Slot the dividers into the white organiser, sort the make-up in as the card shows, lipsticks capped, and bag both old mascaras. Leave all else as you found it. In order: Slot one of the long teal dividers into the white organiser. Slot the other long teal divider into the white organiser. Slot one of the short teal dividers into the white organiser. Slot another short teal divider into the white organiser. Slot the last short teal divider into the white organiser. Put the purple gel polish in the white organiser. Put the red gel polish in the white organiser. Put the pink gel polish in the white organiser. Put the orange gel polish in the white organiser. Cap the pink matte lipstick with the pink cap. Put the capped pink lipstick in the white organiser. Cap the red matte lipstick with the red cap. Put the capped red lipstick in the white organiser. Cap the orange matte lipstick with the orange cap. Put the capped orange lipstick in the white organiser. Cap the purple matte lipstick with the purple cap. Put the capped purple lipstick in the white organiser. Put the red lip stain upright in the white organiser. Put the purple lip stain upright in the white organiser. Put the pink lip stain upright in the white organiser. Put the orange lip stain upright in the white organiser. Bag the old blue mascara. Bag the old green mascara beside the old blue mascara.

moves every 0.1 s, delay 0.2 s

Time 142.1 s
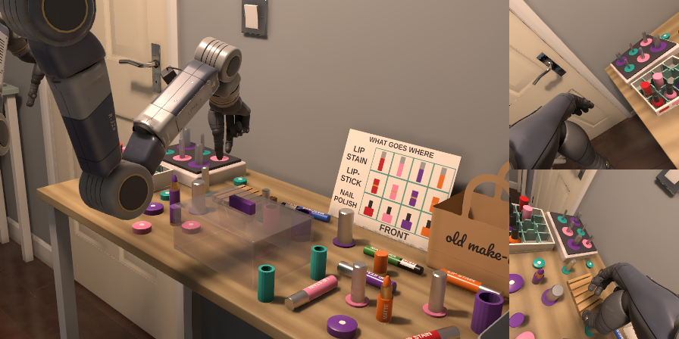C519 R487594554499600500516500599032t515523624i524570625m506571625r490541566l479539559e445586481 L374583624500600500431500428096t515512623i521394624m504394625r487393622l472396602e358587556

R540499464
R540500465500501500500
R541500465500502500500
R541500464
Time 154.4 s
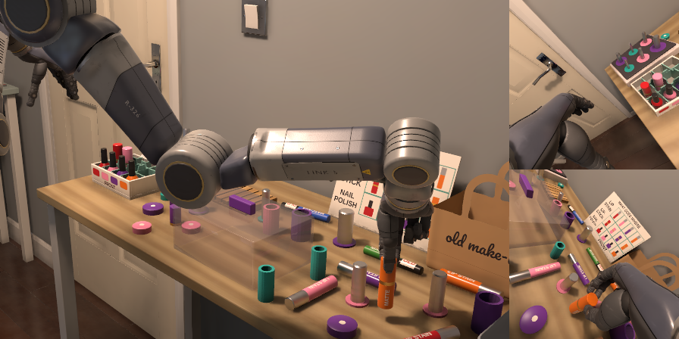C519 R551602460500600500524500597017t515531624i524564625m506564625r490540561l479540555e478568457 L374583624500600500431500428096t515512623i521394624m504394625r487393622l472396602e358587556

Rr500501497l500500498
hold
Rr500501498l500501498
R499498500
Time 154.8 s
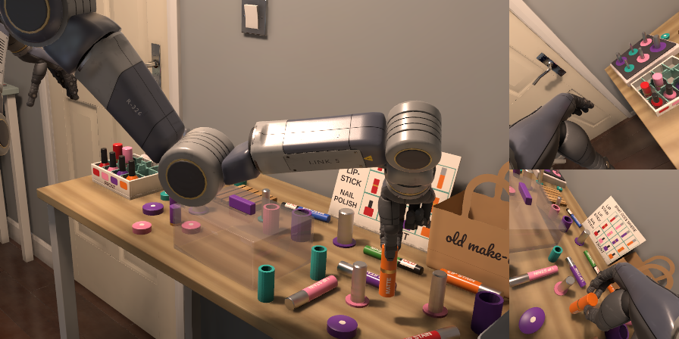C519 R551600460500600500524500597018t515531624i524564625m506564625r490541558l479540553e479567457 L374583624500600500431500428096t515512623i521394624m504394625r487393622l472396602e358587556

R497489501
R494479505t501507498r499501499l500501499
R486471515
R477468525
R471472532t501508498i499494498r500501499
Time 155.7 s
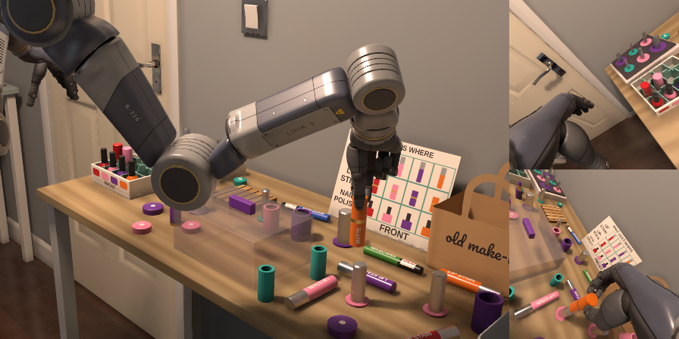C519 R536583477501600500524500597017t515531624i524563625m506563625r490542556l478542551e472574466 L374583624500600500431500428096t515512623i521394624m504394625r487393622l472396602e358587556

R465493540e480513507
R465494540501500501500t501511497m500496498
R464495540
R464497540
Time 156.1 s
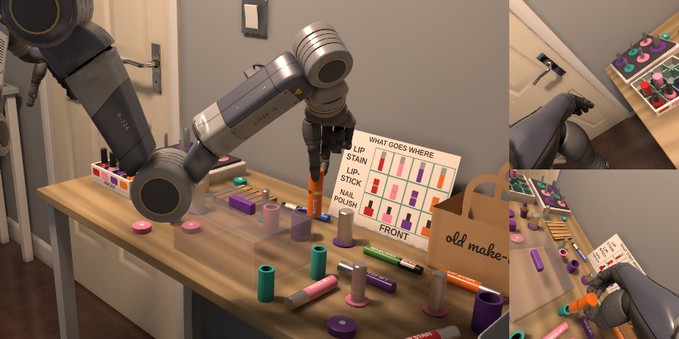C519 R519579497500600501524499597017t515532624i524564625m506563625r490543556l478542551e463580469 L374583624500600500431500428096t515512623i521394624m504394625r487393622l472396602e358587556

R464498540
R465498540
R465499540
R464499540501500501500
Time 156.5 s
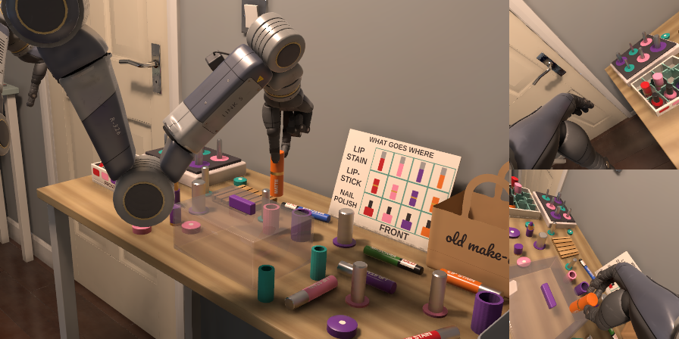C519 R503578515500600501524499597017t515532624i524564625m506563624r490543556l478542551e454584473 L374583624500600500431500428096t515512623i521394624m504394625r487393622l472396602e358587556

R464499540
R465500540501500500500
R465500539
R465500539501500500500
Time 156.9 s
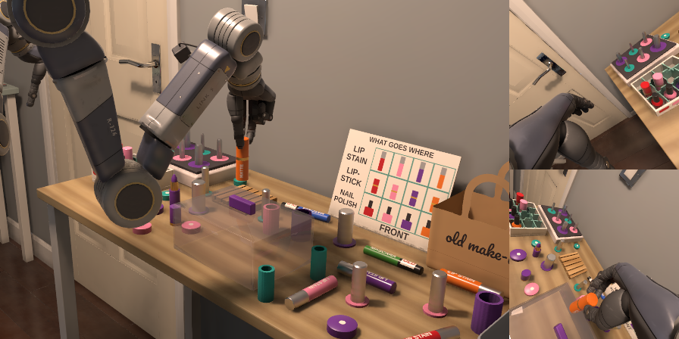C519 R490578530499600501524499597017t515532624i524564625m506563624r490543556l478542551e448586476 L374583624500600500431500428096t515512623i521394624m504394625r487393622l472396602e358587556

R465500540
R464501540
R465501539501500500500
R465502539
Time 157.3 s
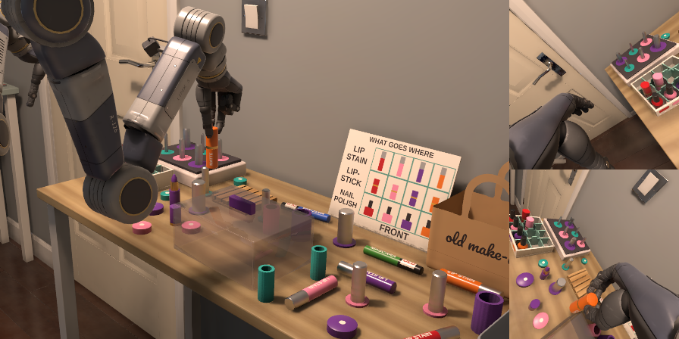C519 R472578551499600502524499597017t515532624i524564625m506563624r490543556l478542551e446586480 L374583624500600500431500428096t515512623i521394624m504394625r487393622l472396602e358587556

R465503539501500501500
R465504539
R465505539
R465507539501500500500
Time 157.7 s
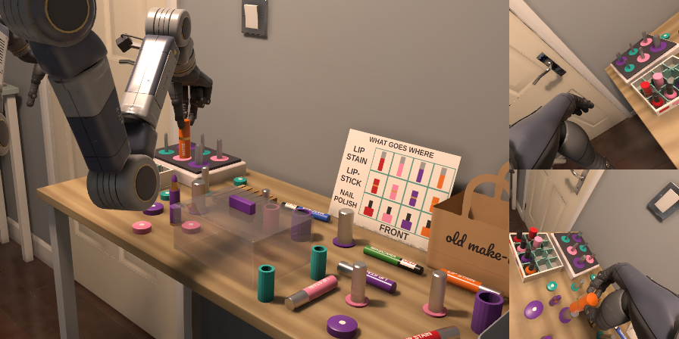C519 R458580566498600502524498597017t515532624i524564625m506563624r490543556l478542551e447584488 L374583624500600500431500428096t515512623i521394624m504394625r487393622l472396602e358587556

R466510539
R468515536
R471518531502500500500
R481519521
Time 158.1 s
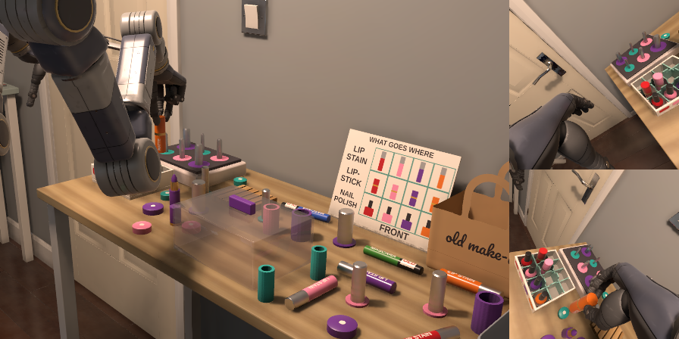C519 R443584584498600502524498597017t515532624i524564625m506563624r490543556l478542551e445580497 L374583624500600500431500428096t515512623i521394624m504394625r487393622l472396602e358587556

R491518510
R497512502
hold
hold
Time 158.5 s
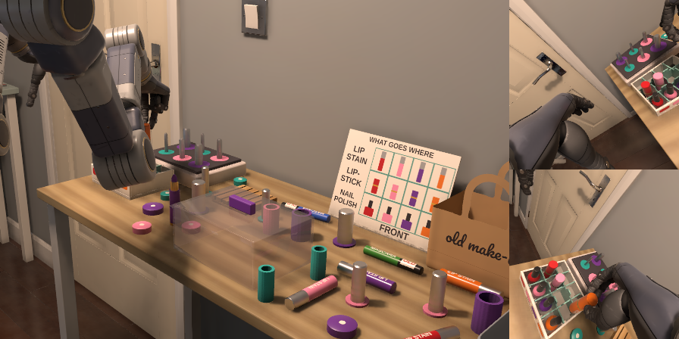C519 R436592592499600503524497597017t515532624i524564625m506563624r490543556l478542551e443580498 L374583624500600500431500428096t515512623i521394624m504394625r487393622l472396602e358587556

hold
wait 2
R501499498
hold
R501499498
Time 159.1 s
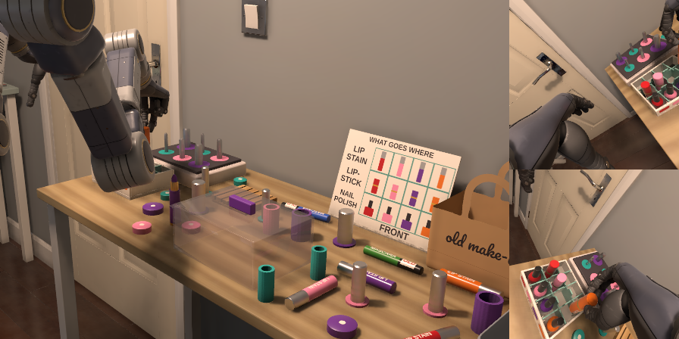C519 R436592592498600504524497597017t515532624i524564625m506563624r490543556l478542551e443581498 L374583624500600500431500428096t515512623i521394624m504394625r487393622l472396602e358587556

hold
hold
hold
R500511498
R500522497
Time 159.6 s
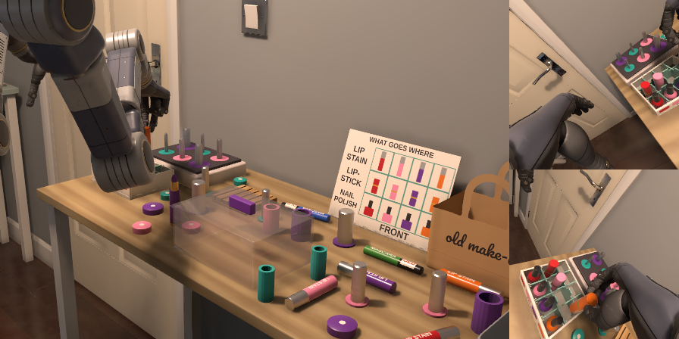C519 R436592592498600504524497597017t515532624i524564625m506563624r490543556l478542551e444581498 L374583624500600500431500428096t515512623i521394624m504394625r487393622l472396602e358587556

R500530497
R500531498
R499526499
R500519499t501508498i499494498m500497499
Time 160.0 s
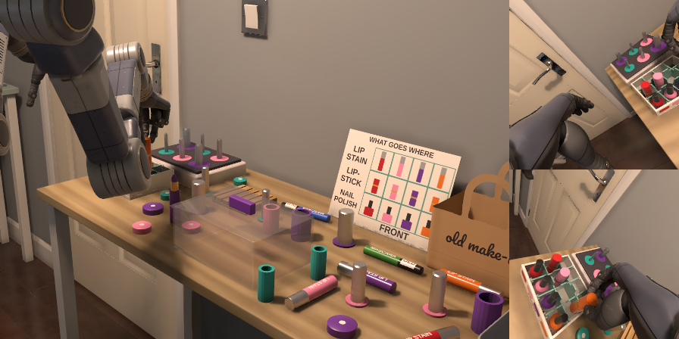C519 R436604591498600503524497597017t515532624i524564625m506563624r490543556l478542551e441583492 L374583624500600500431500428096t515512623i521394624m504394625r487393622l472396602e358587556

R500510499t500503500i500498500m500499500
R500504499t500499500i500501500m500501500
Rt500498500i500502500m500502500
Rt500497500i500503500m500503500
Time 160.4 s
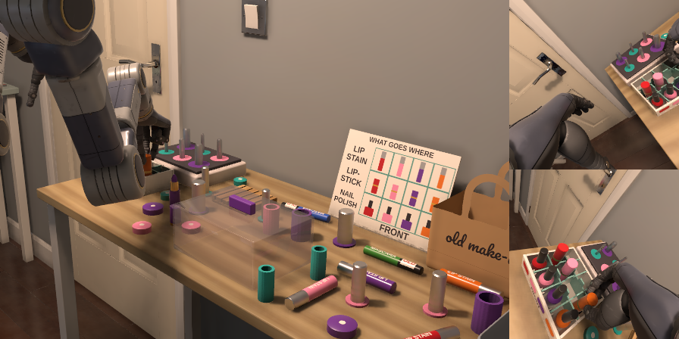C519 R436609592499600504524496597018t515531624i524564626m506564625r490543556l478542551e441584491 L374583624500600500431500428096t515512623i521394624m504394625r487393622l472396602e358587556

hold
hold
Rt500498500r500500503l500499502
Rm500501501r500499504l501498505
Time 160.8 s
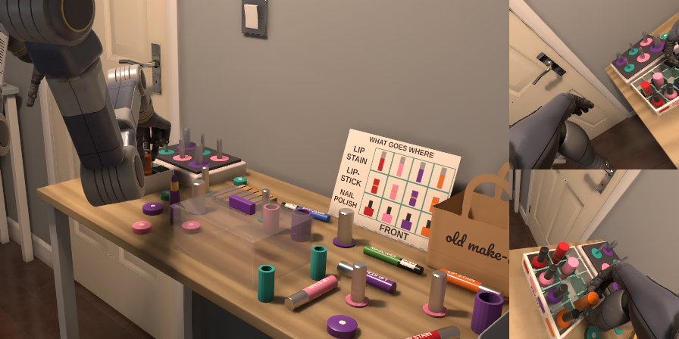C519 R436610592498600504524497597024t515528624i524567625m506567625r490543556l478542551e441584490 L374583624500600500430500428096t515512623i521394624m504394625r487393622l472396602e358587556

R499498499r500498507l500499504
Rt500499500r500499504
Rr500500504l500500502
Rr500500502
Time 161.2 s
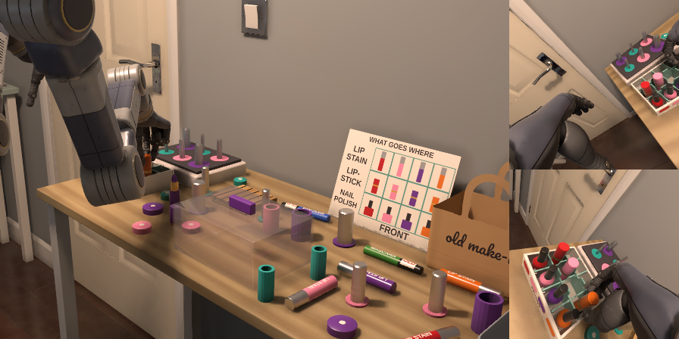C519 R436610592498600504524497597026t515527624i524567626m506568625r490541562l478540556e441584491 L374583624500600500431500428096t515512623i521394624m504394625r487393622l472396602e358587556

Rr500500502
Rr500500502l500500502
R500494498r500500502
R500484498
R502473495r500499501l501500501
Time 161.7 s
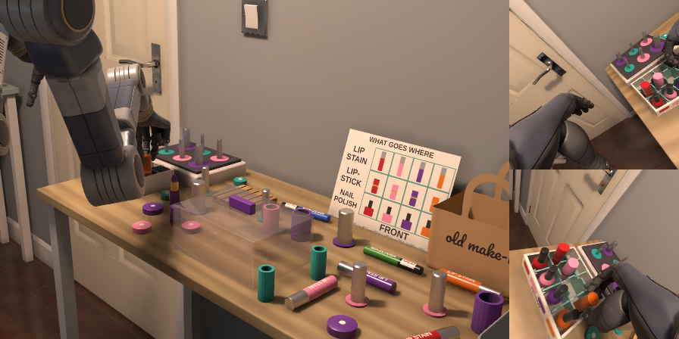C519 R436608592498600504524497597026t515526624i524567626m506568626r490541565l478540559e441584491 L374583624500600500431500428096t515512623i521394624m504394625r487393622l472396602e358587556

R504463490
R510463479499500500500t500496500i500504500m500503500l501499501
R516472466
R520484456499500500500t500497500
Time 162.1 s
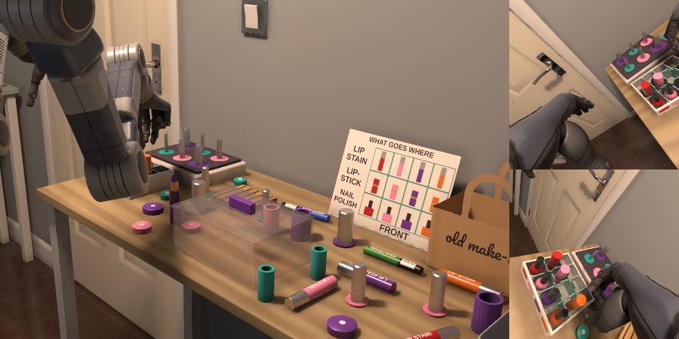C519 R438595587499600504524497597027t515526624i524568626m506568626r490540566l479540559e442583493 L374583624500600500431500428096t515512623i521394624m504394625r487393622l472396602e358587556

R523493452498500499500
R523499451
R522502452
R522506453498500500500
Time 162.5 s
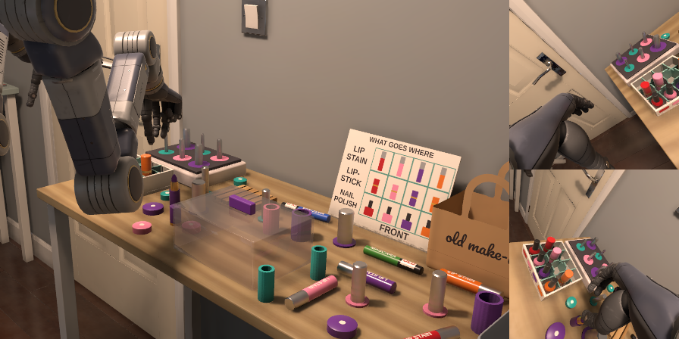C519 R448590568499600502524498597033t515523624i524571626m506570626r490540566l479539560e439587480 L374583624500600500430500428096t515512623i521394624m504394625r487393622l472396602e358587556

R521513455498500499500
R518525463
R511536476
R505537488499500500500
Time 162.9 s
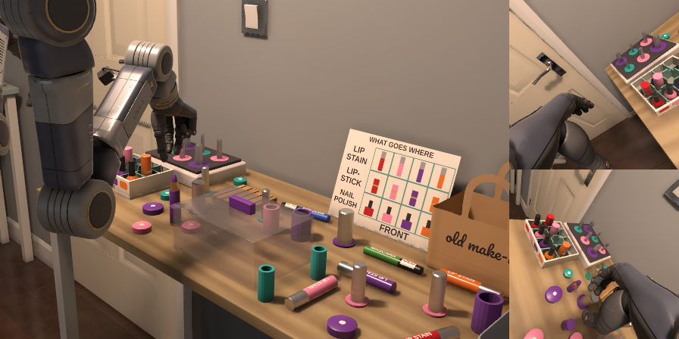C519 R457599548500600501524499597033t515523624i524571626m506570626r490540566l479539560e427589465 L374583624500600500431500428096t515512623i521394624m504394625r487393622l472396602e358587556

R502530495
R501519498
hold
hold
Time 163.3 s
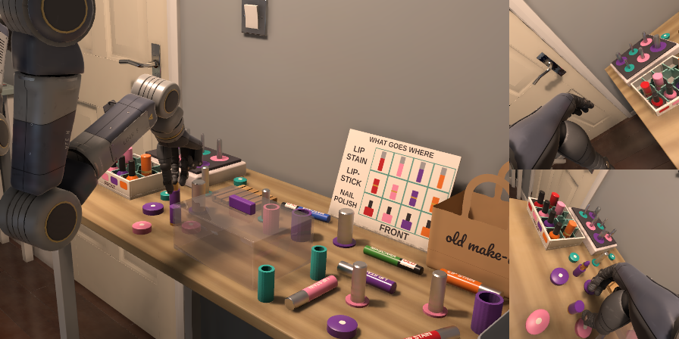C519 R458610546500600500524500597033t515523624i524571626m506571626r490540566l479539560e420588458 L374583624500600500431500428096t515512623i521394624m504394625r487393622l472396602e358587556

hold
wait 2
R499500500
hold
R500500500
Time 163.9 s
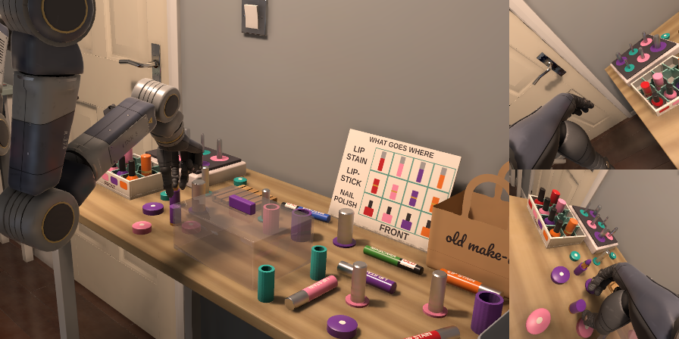C519 R458610546500600500524500597033t515523624i524571626m506571626r490540566l479539560e420588458 L374583624500600500431500428096t515512623i521394624m504394625r487393622l472396602e358587556

hold
hold
hold
R500512498
R500523497
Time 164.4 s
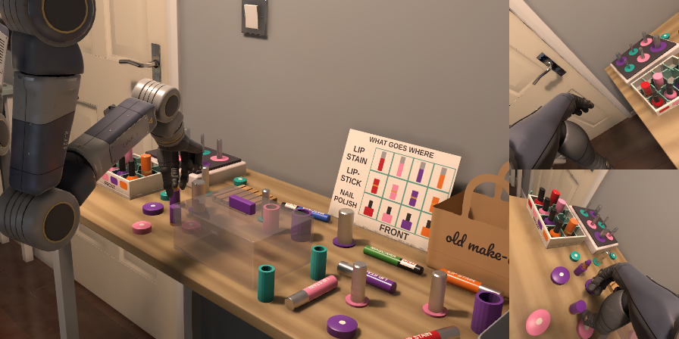C519 R458610546500600500524500597033t515523624i524571626m506571626r490540566l479539560e420588458 L374583624500600500431500428096t515512623i521394624m504394625r487393622l472396602e358587556

R500525497
R500521499t500505500i500495500m500495500
R499513499t500510500i500489500m500494500
Rt500505500i500494500
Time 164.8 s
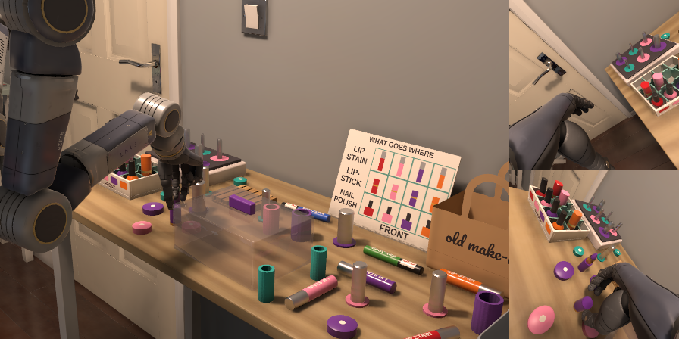C519 R458620546500600500524500597032t515523624i524570626m506570626r490540566l479539560e417588456 L374583624500600500431500428096t515512623i521394624m504394625r487393622l472396602e358587556

R500500499t500504500i500494500m500494500
Rt500500499i499498500m500499500
Rt500505499i499496499m500498499r500500499l500500499
R500499499t501510497i499495498m500497498r500500497l500500497
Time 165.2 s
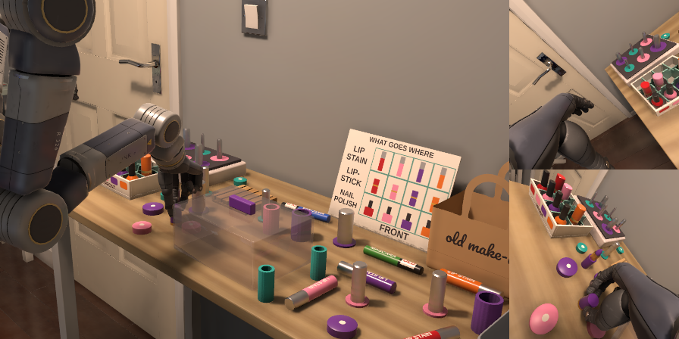C519 R458621546500600500524500597019t515529624i524563626m506564626r490540566l479539560e416587455 L374583624500600500431500428096t515512623i521394624m504394625r487393622l472396602e358587556

R500493499t501509498l501500497
R499485499t501509498m500496499r500500497
R499480500r500500497l501501497
R500479500
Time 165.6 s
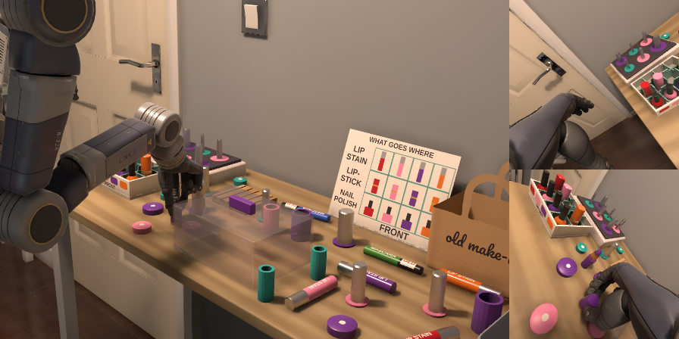C519 R458619546500600500524500597017t515530624i524562625m507564625r490540564l479539557e417588456 L374583624500600500431500428096t515512623i521394624m504394625r487393622l472396602e358587556

R500487499r500500497
Rr500500497l500500498
R499499499
Rr500501497l500500498
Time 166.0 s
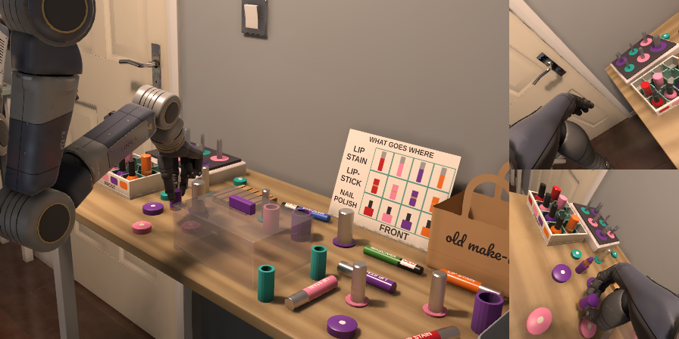C519 R458613546500600500524500597017t515530624i524562625m507564626r490540560l479540554e419588457 L374583624500600500431500428096t515512623i521394624m504394625r487393622l472396602e358587556

R500497499
R500489500
R499478504m499496498r499501499l500501499
R497470515
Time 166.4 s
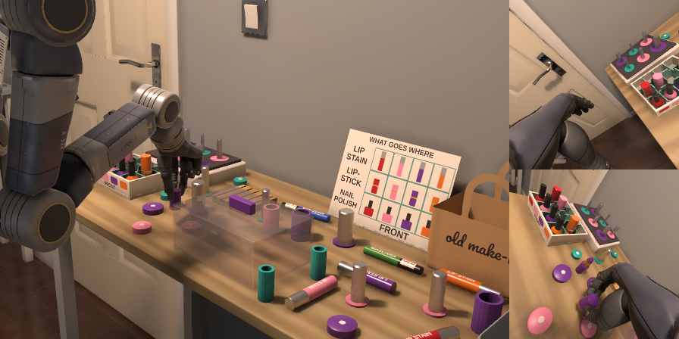C519 R458611546500600500524500597017t515530624i524562625m507564626r490541557l479540552e420588458 L374583624500600500431500428096t515512623i521394624m504394625r487393622l472396602e358587556

R496468528
R494480540r500502499l500501499
R493493546
R493500538
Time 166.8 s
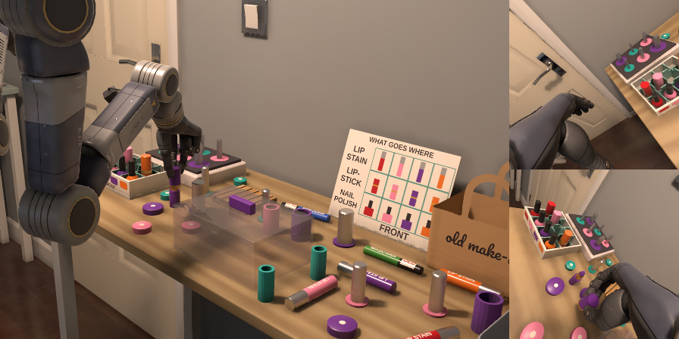C519 R457600555500600500524500597017t515530624i524562625m506563625r490541557l478541552e432589470 L374583624500600500431500428096t515512623i521394624m504394625r487393622l472396602e358587556

R495502525t501510497i499495499m500495498
R498502511t501511497
Rt500508498i499496499m500496499
hold
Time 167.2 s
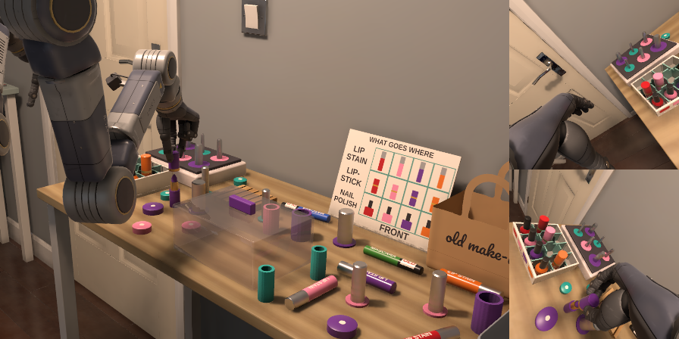C519 R455600570500600499524501597017t515531624i524562625m506563625r490543556l478542551e439587479 L374583624500600500430500428096t515512623i521394624m504394625r487393622l472396602e358587556

hold
hold
hold
R500507498
